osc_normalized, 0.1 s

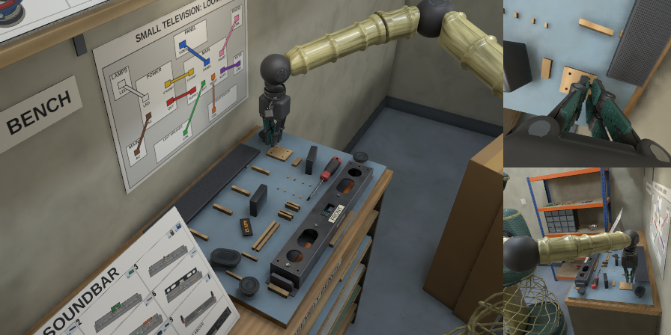R 784 -434 81, 0 1 -100, 93 -36 0, 8. Base. Camera 631 727 897, 15 -77 -62, -98 -18 -1

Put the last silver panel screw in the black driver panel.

[-0.024, 0.009, 0.070, -0.001, -0.008, 0.065, 1.00, 0.000, 0.000, 0.000]
